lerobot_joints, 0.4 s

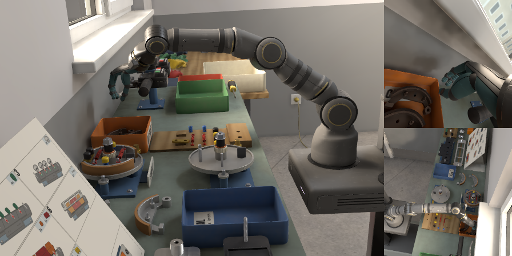R joints 7 43 21 44 -43 58 51, 695 -28 138, 19 0 -98, 82 -55 16, 14, tips 12 26 104, 21 53 106, 6 53 106. Torso joints 411. Base. Camera 452 1192 463, 2 -94 -34, -100 -1 -5
{"j1.pos": 7.0, "j2.pos": 42.6, "j3.pos": 20.8, "j4.pos": 44.0, "j5.pos": -43.2, "j6.pos": 57.8, "j7.pos": 50.5, "grip.pos": 17, "thumb_x.pos": 12.3, "thumb_y.pos": 26.1, "thumb_z.pos": 104.1, "index_x.pos": 20.5, "index_y.pos": 52.7, "index_z.pos": 105.7, "middle_x.pos": 6.0, "middle_y.pos": 52.7, "middle_z.pos": 105.8, "t1.pos": 411.1, "forward.pos": 0.0, "left.pos": 0.0, "turn_left.pos": 0.0}

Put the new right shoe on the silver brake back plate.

{"j1.pos": 6.9, "j2.pos": 42.6, "j3.pos": 20.8, "j4.pos": 44.1, "j5.pos": -43.3, "j6.pos": 57.7, "j7.pos": 50.7, "grip.pos": 17, "thumb_x.pos": 12.5, "thumb_y.pos": 26.4, "thumb_z.pos": 104.1, "index_x.pos": 20.5, "index_y.pos": 52.8, "index_z.pos": 105.7, "middle_x.pos": 5.9, "middle_y.pos": 52.8, "middle_z.pos": 105.8, "t1.pos": 411.1, "forward.pos": 1.1, "left.pos": 36.7, "turn_left.pos": 0.0}
